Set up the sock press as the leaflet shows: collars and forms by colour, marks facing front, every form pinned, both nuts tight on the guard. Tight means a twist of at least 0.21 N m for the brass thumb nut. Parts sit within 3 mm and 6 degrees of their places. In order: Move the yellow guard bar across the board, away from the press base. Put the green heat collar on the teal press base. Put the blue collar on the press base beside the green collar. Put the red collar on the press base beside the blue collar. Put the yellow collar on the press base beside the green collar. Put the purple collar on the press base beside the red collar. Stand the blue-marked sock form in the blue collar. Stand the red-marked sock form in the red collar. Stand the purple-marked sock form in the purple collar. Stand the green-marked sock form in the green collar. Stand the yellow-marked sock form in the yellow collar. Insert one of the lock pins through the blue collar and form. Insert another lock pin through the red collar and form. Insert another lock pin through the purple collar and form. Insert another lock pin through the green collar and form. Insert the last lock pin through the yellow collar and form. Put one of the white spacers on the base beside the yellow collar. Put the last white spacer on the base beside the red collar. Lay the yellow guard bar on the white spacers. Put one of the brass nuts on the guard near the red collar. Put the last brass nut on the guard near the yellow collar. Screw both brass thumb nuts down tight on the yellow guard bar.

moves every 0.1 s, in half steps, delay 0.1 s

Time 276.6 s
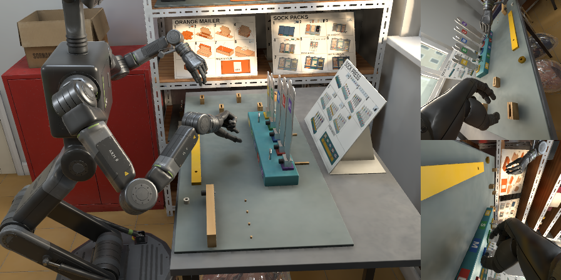C529 R522678583579560511493490599026t515518625i515576625m506543574r490541566l478539559e443677491 L486671702530595510447508585027t515474625i524432625m506432626r490460566l479461560e391655713

R418514376509502494500
R418516376507502496500
R421516379506504494500
R435512401506504494500
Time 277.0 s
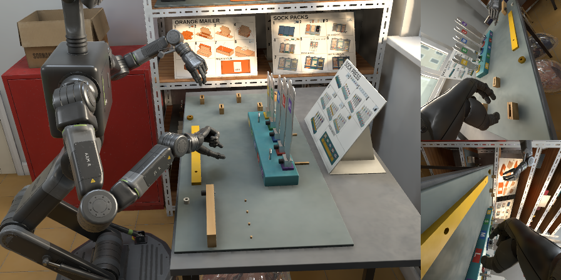C529 R506680560582556514493485599026t515518625i515575625m506543574r490541566l478539559e421667466 L486671702530595510447508585027t515474625i524432625m506432626r490460566l479461560e391655713

R450508423e434392435
R463506439504502496500e454406456
R465506442503502497500e457416467
R465508444503502497500
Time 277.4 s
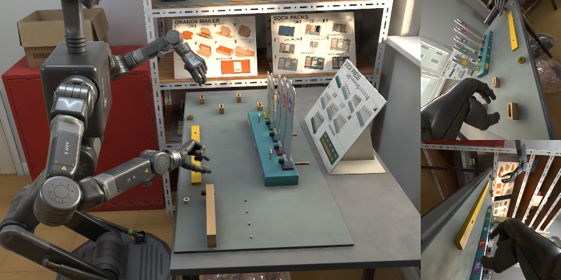C529 R494682541584553515494482598026t515518625i515575625m506543574r490541566l478539559e406646452 L486671702530595510447508585027t515474625i524432625m506432626r490460566l479461560e391655713

R468508444503502497500
R470508446503504497500
R471506444503504497500
R473506443503504497500e448464498
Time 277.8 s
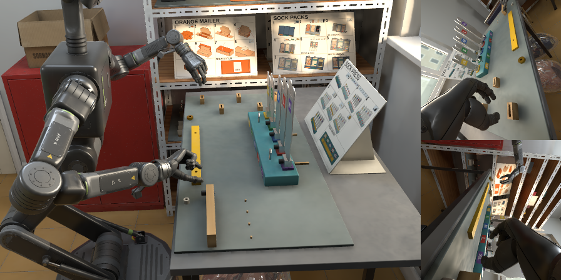C529 R487683531585551515495479598026t515518625i515575625m506543574r490541566l478539559e398634449 L486671702530595510447508585027t515474625i524432625m506432626r490460566l479461560e391655713

R475508440503504497500e439480503
R477510439504504499500e423506513
R475510437504504499500e413524523
R491516450e442532520
